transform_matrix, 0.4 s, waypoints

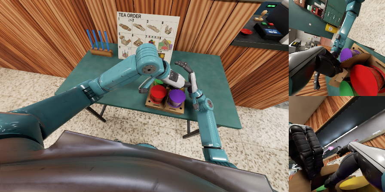R 517 -64 168, 25 97 -2, 69 -16 71, 94, tips 12 -9 123, 21 100 125, 4 100 125. L 441 -59 161, 43 -2 -90, 5 100 0, 0, tips 16 -38 124, 21 -50 125, 8 -50 124. Base. Camera 147 12 532, 50 10 -86, 20 -98 0
right matrix: -0.682 0.687 0.251 0.517 0.192 -0.162 0.968 -0.064 0.706 0.708 -0.022 0.168; gripper: 0.094; thumb: 0.012 -0.009 0.123; index: 0.021 0.100 0.125; middle: 0.004 0.100 0.125
left matrix: -0.902 0.052 0.428 0.441 0.049 0.999 -0.019 -0.059 -0.428 0.004 -0.904 0.161; gripper: 0.000; thumb: 0.016 -0.038 0.124; index: 0.021 -0.050 0.125; middle: 0.008 -0.050 0.124
base: 0.000 0.000 0.000

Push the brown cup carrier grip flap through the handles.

right matrix: -0.688 0.678 0.259 0.517 0.167 -0.199 0.966 -0.053 0.706 0.708 0.024 0.176; gripper: 0.080; thumb: 0.019 -0.004 0.125
left matrix: -0.905 0.055 0.422 0.440 0.051 0.998 -0.021 -0.057 -0.423 0.002 -0.906 0.155; gripper: 0.001; thumb: 0.022 -0.076 0.103; index: 0.019 -0.028 0.113; middle: 0.005 -0.039 0.117
